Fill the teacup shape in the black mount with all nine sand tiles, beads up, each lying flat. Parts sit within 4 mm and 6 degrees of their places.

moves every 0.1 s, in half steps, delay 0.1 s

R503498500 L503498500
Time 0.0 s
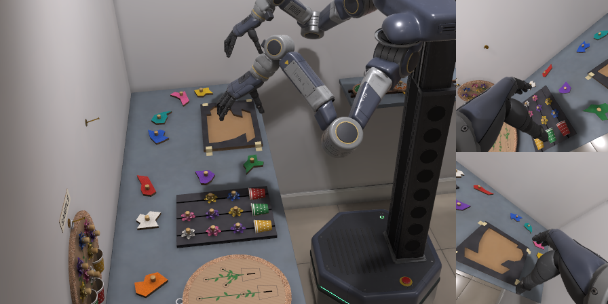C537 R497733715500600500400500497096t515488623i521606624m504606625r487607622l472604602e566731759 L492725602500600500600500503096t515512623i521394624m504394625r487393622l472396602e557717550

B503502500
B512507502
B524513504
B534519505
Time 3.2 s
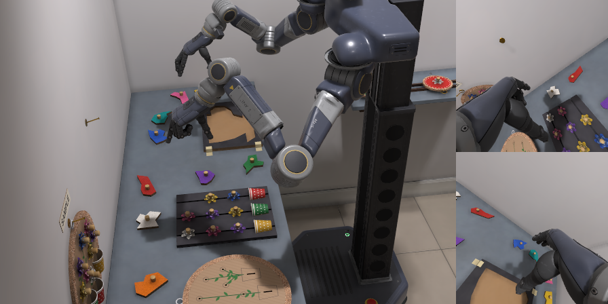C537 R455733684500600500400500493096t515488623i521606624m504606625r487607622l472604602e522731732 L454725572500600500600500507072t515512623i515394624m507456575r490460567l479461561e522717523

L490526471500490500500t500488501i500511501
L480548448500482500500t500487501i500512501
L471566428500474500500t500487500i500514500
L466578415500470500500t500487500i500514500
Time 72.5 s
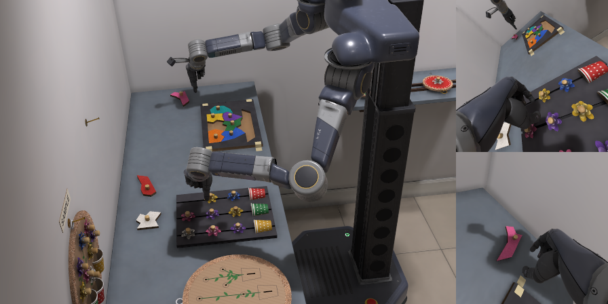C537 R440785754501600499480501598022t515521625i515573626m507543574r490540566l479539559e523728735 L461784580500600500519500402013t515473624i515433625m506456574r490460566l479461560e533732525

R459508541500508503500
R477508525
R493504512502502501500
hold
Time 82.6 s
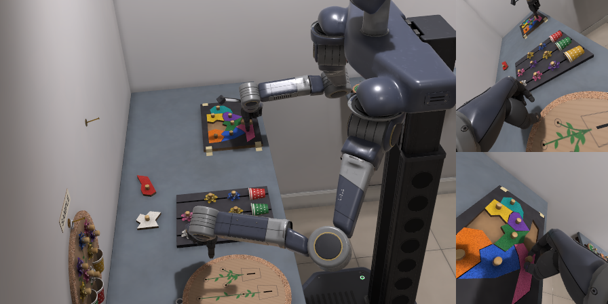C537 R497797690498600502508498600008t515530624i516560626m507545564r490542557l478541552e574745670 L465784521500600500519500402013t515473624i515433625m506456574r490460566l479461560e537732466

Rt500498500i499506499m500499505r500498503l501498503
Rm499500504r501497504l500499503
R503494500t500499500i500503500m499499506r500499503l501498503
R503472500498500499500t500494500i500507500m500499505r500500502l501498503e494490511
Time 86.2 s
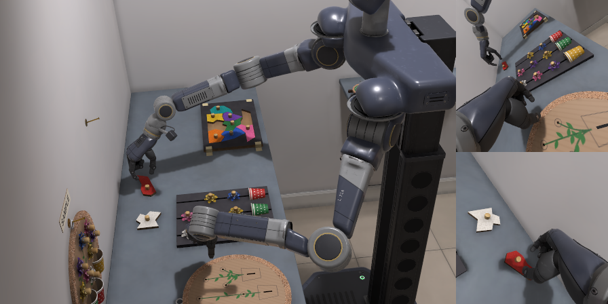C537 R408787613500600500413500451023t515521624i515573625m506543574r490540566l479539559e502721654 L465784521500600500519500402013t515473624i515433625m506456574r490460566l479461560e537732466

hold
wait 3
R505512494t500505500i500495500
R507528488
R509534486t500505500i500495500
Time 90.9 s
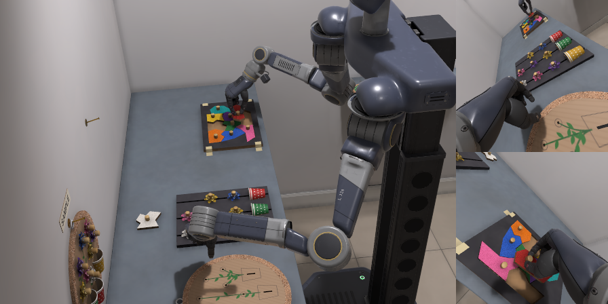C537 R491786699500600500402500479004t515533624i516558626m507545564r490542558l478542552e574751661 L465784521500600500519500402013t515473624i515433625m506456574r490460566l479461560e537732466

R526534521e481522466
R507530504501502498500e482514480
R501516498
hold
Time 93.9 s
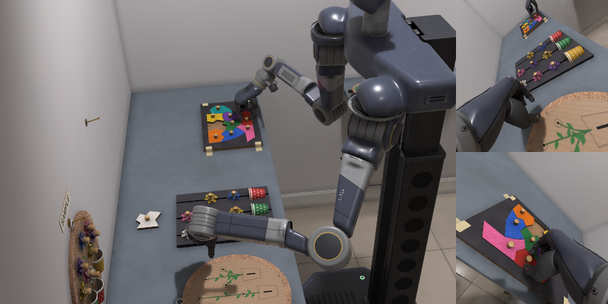C537 R496796703498600501401498484014t515527625i515566626m507544568r490540561l478540555e567758650 L465784521500600500519500402013t515473624i515433625m506456574r490460566l479461560e537732466

R501470498498500499500t500494500i500506499e485500503
R493450489498498496500m500500502r500500502e472500500
R471450453l500500501e473506486
R450462418498498499500
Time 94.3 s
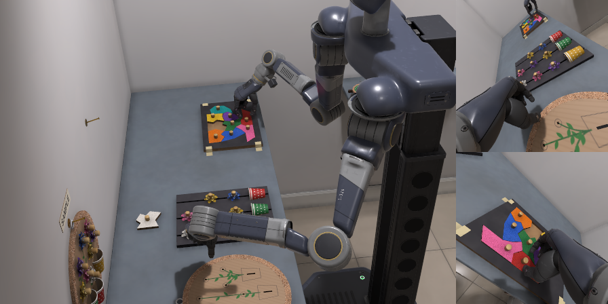C537 R494789701499600501401500483021t515522625i515572625m507543574r490540566l479539559e562758648 L465784521500600500519500402013t515473624i515433625m506456574r490460566l479461560e537732466

R439478401500496500500
R434490394500496500500
R434498394500496500500
R434500394500496500500
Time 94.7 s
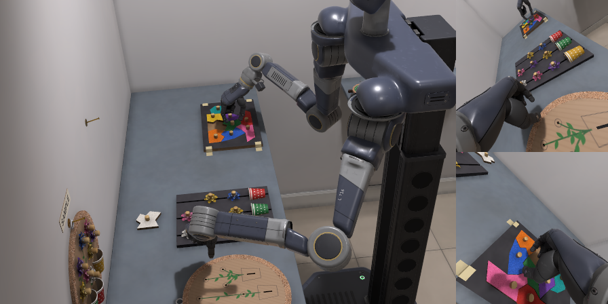C537 R480785679500600500402500480022t515521625i515573625m507543574r490540566l478539560e560760641 L465784521500600500519500402013t515473624i515433625m506456574r490460566l479461560e537732466

R434500394499496502500
R434498394499496502500
R434498394500496500500
R433498396500496500500
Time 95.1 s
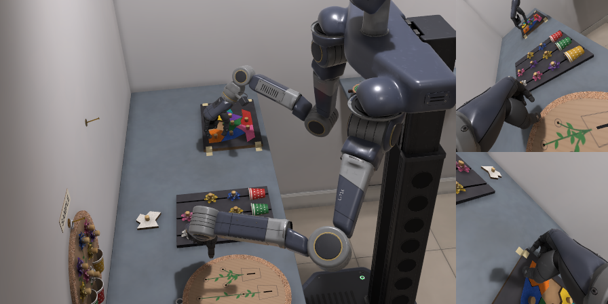C537 R465785656500600500403500477022t515521625i515573625m507543574r490540566l478539560e556761640 L465784521500600500519500402013t515473624i515433625m506456574r490460566l479461560e537732466

R434500397499496502500e464490525
R435500396500496503500
R435498396500496503500
R434498394499496502500
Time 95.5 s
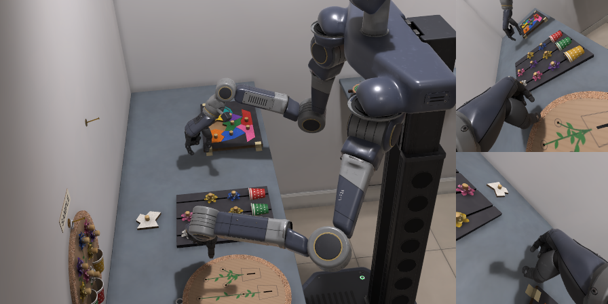C537 R450785633500600501403500474022t515521625i515573625m507543574r490540566l478539560e546758644 L465784521500600500519500402013t515473624i515433625m506456574r490460566l479461560e537732466

R433498396499496502500
R433500396499496502500
R434498397
R434498397500496500500
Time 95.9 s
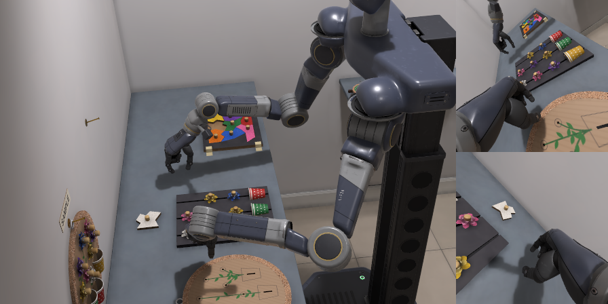C537 R435785609500600500404500471022t515521625i515573625m507543574r490540566l478539560e528752644 L465784521500600500519500402013t515473624i515433625m506456574r490460566l479461560e537732466

R433498396
R433498399499496502500e413448455
R440500409e425448449
R448502424499498502500
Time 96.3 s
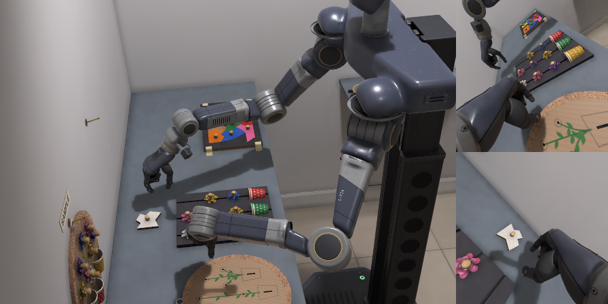C537 R420785586500600501405501468022t515521625i515573625m507543574r490540566l478539560e509741634 L465784521500600500519500402013t515473624i515433625m506456574r490460566l479461560e537732466

R465506445499498502500
R478508470
R490506490
hold
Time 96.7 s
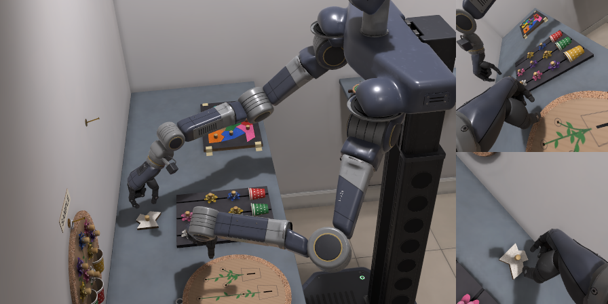C537 R413787575500600500406500467022t515521625i515573625m507543574r490540566l478539560e504736627 L465784521500600500519500402013t515473624i515433625m506456574r490460566l479461560e537732466

hold
hold
R502498501
hold
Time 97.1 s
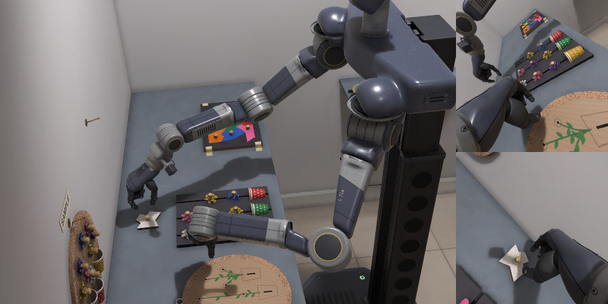C537 R412787575500600500406500467022t515521625i515573625m507543574r490540566l478539560e504736627 L465784521500600500519500402013t515473624i515433625m506456574r490460566l479461560e537732466

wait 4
R503500500t500502500
R504512495t500507500i500496500
R508526491
R509534489t500506500i500496500
R507534488t500505500i500496500
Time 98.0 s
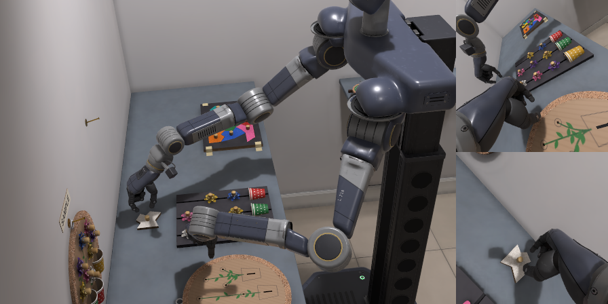C537 R413790574500600500405500467015t515527625i515570625m507543574r490540566l478539560e504736625 L465784521500600500519500402013t515473624i515433625m506456574r490460566l479461560e537732466

R505530494t500504500i500496500
R503524500t500504500i500496500
R503512503t500505500i500496500
Rt500505500i500496500
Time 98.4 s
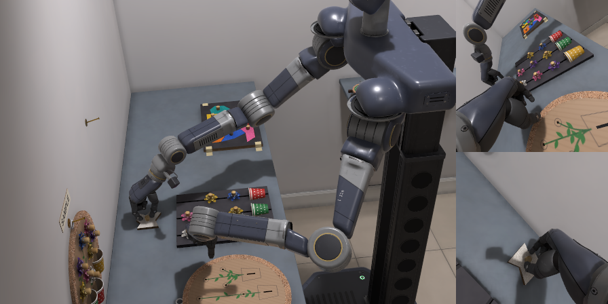C537 R413798572500600500406500467007t515532625i515565625m507543574r490540566l478539560e504737623 L465784521500600500519500402013t515473624i515433625m506456574r490460566l479461560e537732466

Rt500505500i500496500
R502498501t500505500i501495500
Rt500504499i500497499
Rt501507497i501493498m500500497r500500497l501500498
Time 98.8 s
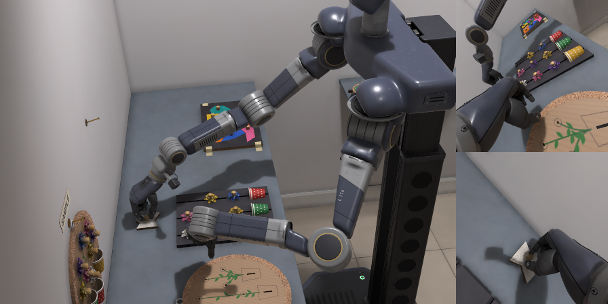C537 R413798572500600500406500467002t515536625i515562626m507543574r490540566l478539560e504737623 L465784521500600500519500402013t515473624i515433625m506456574r490460566l479461560e537732466

hold
Rt500509497i501491498m500500497r500500497l501500497
Ri501492498m500500497r500500497
Rm500500497l500500498
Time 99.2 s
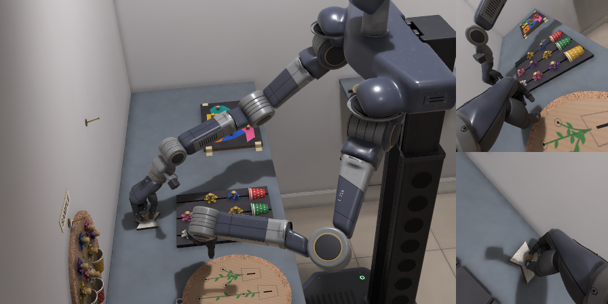C537 R413798572500600500406500467001t515536624i515562626m507544571r490540563l479539557e504737623 L465784521500600500519500402013t515473624i515433625m506456574r490460566l479461560e537732466

R503494503t501509498m500500497r500500497l500500498
R503474503
R505452507500502500500m500500497r500501497l501501498
R516442534500512500500
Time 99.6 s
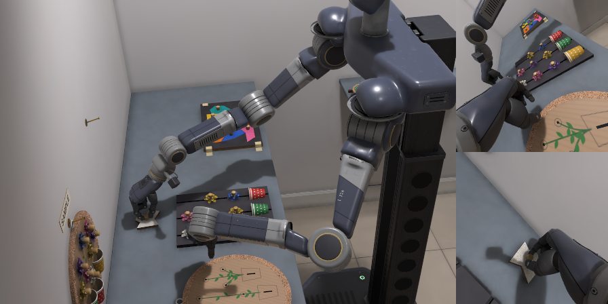C537 R414796572500600500406500467001t515537625i515562626m507544568r490540560l479539555e505737624 L465784521500600500519500402013t515473624i515433625m506456574r490460566l479461560e537732466

R531448567500524500500
R541468595500534500500m499501499r500501499l500501499e543534555
R546488608500538500500e554538551
R548498612500540500500e560540541
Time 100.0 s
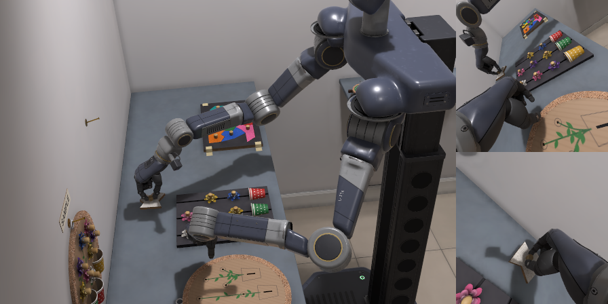C537 R420785588499600500401499487001t515537625i515562626m506544565r490541558l479541553e514745636 L465784521500600500519500402013t515473624i515433625m506456574r490460566l479461560e537732466

R548500612500540497500
R550500613500540497500
R550502613501542498500
R550502613501542498500
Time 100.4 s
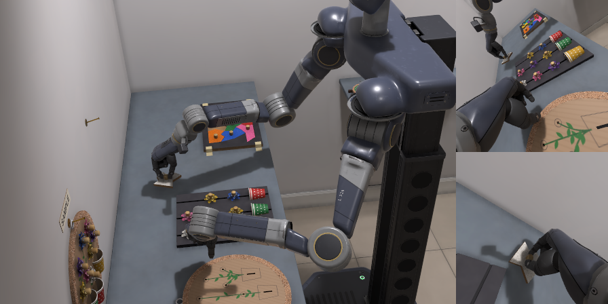C537 R429785609499600499401500513002t515537625i515562626m506545565r490542558l479541552e525751641 L465784521500600500519500402013t515473624i515433625m506456574r490460566l479461560e537732466

R548500612501540498500
R548500612501540498500
R548502612501542498500e540512504
R548502612500542500500e535510505
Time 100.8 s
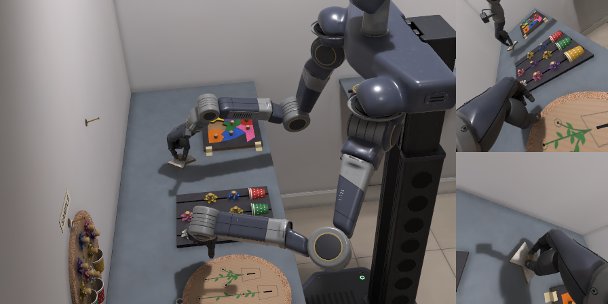C537 R441785637500600500411500546002t515537625i515562626m506545565r490542558l479541552e539757641 L465784521500600500519500402013t515473624i515433625m506456574r490460566l479461560e537732466

R550500610500540500500
R548498609501540498500
R547500610501540498500
R547500610503540500500
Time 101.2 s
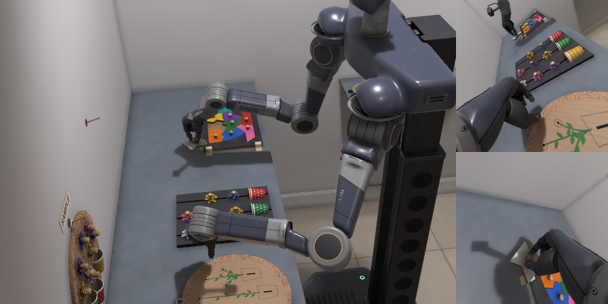C537 R450785658500600500427500569002t515537625i515562626m506545565r490542558l479541552e545759641 L465784521500600500519500402013t515473624i515433625m506456574r490460566l479461560e537732466

R550500610501540498500
R550500610500540500500
R546502608502540501500e499492523
R541510595502536501500
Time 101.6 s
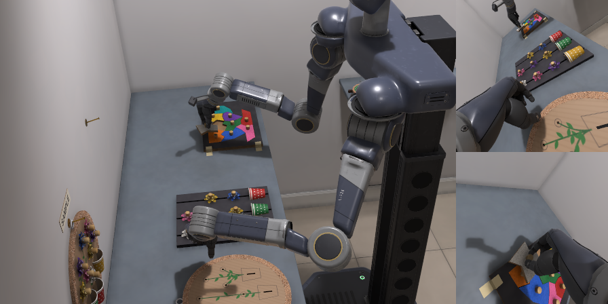C537 R461786686500600500455500589002t515537625i515562626m506545565r490542558l479541552e547758644 L465784521500600500519500402013t515473624i515433625m506456574r490460566l479461560e537732466

R533522576500528500500t502509498r500501499
R518530541501516498500
R507532511
R501520498
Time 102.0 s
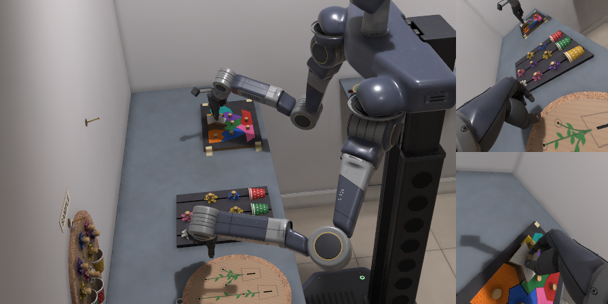C537 R467791699500600500471500596002t515537625i515562626m506545565r490542557l479541552e547758645 L465784521500600500519500402013t515473624i515433625m506456574r490460566l479461560e537732466

R501506498
hold
hold
hold
hold
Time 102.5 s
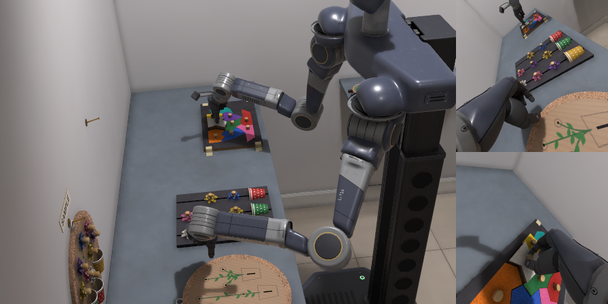C537 R467793699500600501471500596002t515537625i515562626m506545565r490542557l479541552e547758645 L465784521500600500519500402013t515473624i515433625m506456574r490460566l479461560e537732466

hold
R501500498497500500500
R503502497494500501500
R501506498
R501510498
R501510498
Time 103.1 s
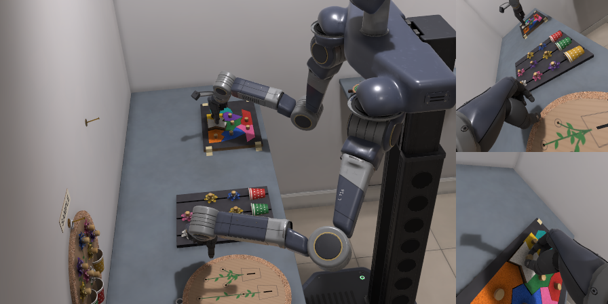C537 R467794699500600498471502596002t515537625i515562626m506545565r490542557l479541552e547758645 L465784521500600500519500402013t515473624i515433625m506456574r490460566l479461560e537732466

R503510500
R503508500
R503508500
hold
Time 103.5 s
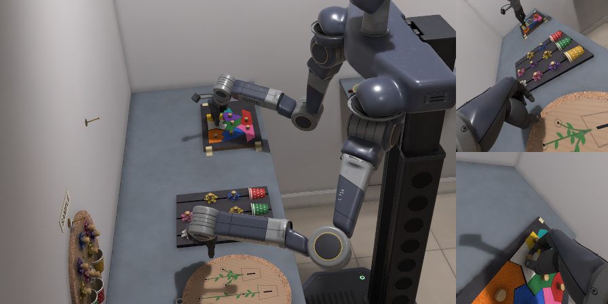C537 R467796698500600498471502596002t515537625i515562626m506545565r490542557l479541552e547758645 L465784521500600500519500402013t515473624i515433625m506456574r490460566l479461560e537732466

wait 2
Rt501507498i501494499
R501498498t500502499i500498499
R500496500t500499500i500501500
Rt500498500i500502500
Rt500497500i500503500
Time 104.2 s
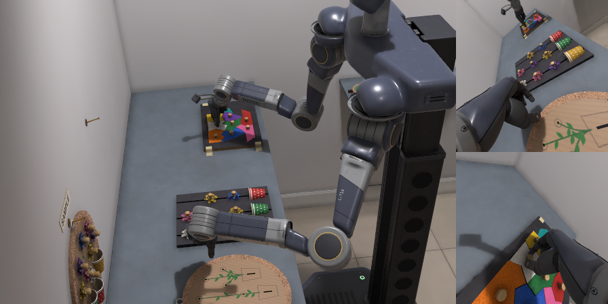C537 R467796698500600498471502596003t515536625i515563626m506545565r490542557l479541552e547758645 L465784521500600500519500402013t515473624i515433625m506456574r490460566l479461560e537732466

R503498500t500496500i499504500
Rt500491500i499505500m500498503r500499504l500498502
Rt500493499i500501499m500499505l501498503
Rt500496499m500500505l500499505
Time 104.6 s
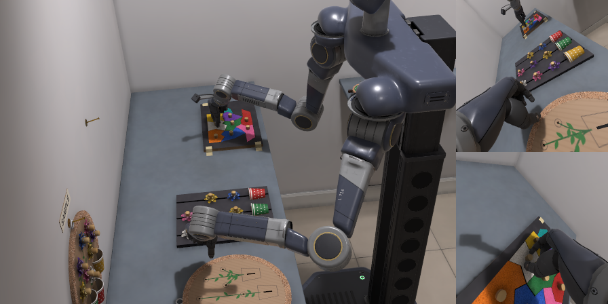C537 R467796698500600498471502596012t515529625i515568626m506543567r490542559l479540554e547758645 L465784521500600500519500402013t515473624i515433625m506456574r490460566l479461560e537732466

R501494498t500497499i500501500m500501504r500500502l500500504
R501476498t500490500i500510500m500501503r500500502
R504452501t500483500i500517500m500500502l500500502
R516428503500492500500m500500502r499500502
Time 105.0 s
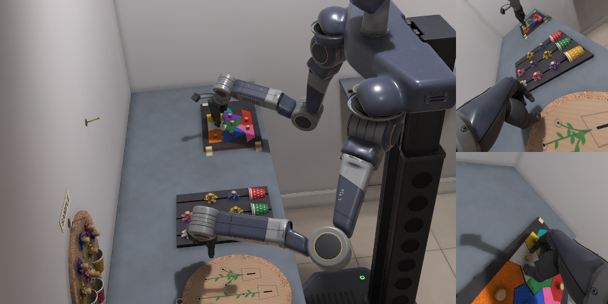C537 R467793698500600498471502596023t515521624i515574625m506544572r490541563l479539558e547758645 L465784521500600500519500402013t515473624i515433625m506456574r490460566l479461560e537732466

R532412502500484500500m500499502
R552412503500472500500i500502500m500500502r500500502
R564420503500464500500
R566434505500462500500r500499501e529504503
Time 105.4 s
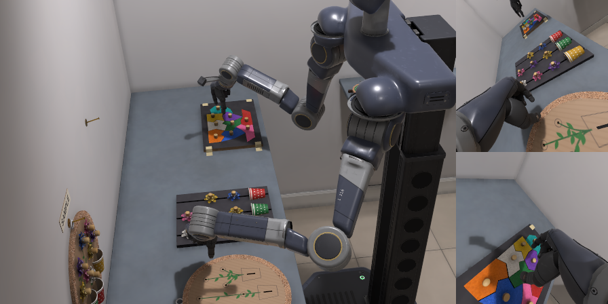C537 R475775699500600499456501590040t515509624i515584625m506544574r490541565l478539559e551759645 L465784521500600500519500402013t515473624i515433625m506456574r490460566l479461560e537732466

R557448506498466499500r500499501
R542464503498476499500
R527476502500484500500
R514488501
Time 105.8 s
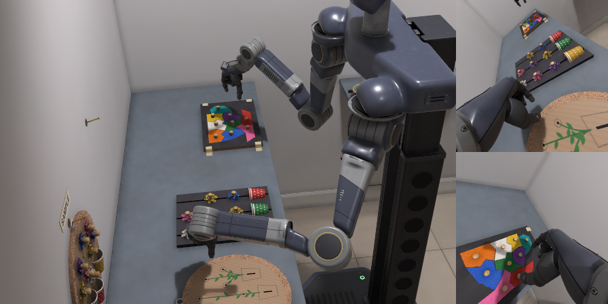C537 R486765700501600498438502578040t515509624i515584625m506544574r490540566l478539559e554759646 L465784521500600500519500402013t515473624i515433625m506456574r490460566l479461560e537732466

hold
hold
hold
hold
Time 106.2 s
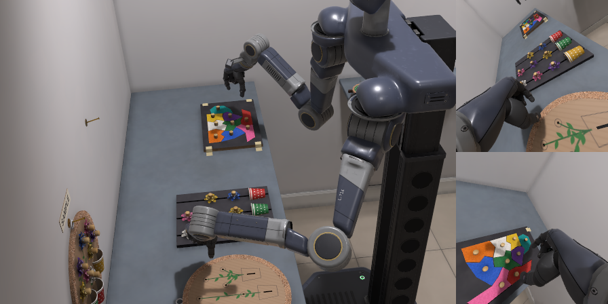C537 R487764700501600498436502577040t515509624i515584625m506544574r490540566l478539559e554759646 L465784521500600500519500402013t515473624i515433625m506456574r490460566l479461560e537732466

hold
hold
hold
hold
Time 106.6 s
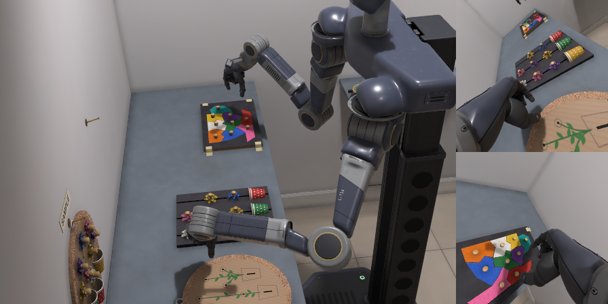C537 R487764700501600498436502577040t515509624i515584625m506544574r490540566l478539559e554759646 L465784521500600500519500402013t515473624i515433625m506456574r490460566l479461560e537732466

hold
hold
hold
hold
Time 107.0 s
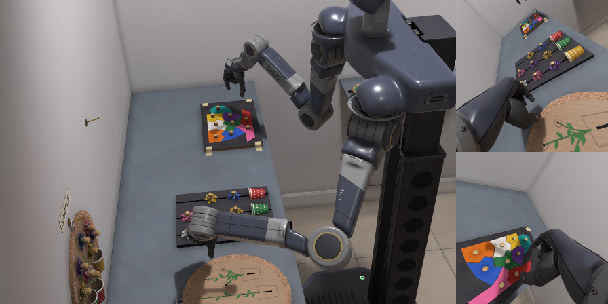C537 R487764700501600498436502577040t515509624i515584625m506544574r490540566l478539559e554759646 L465784521500600500519500402013t515473624i515433625m506456574r490460566l479461560e537732466

done
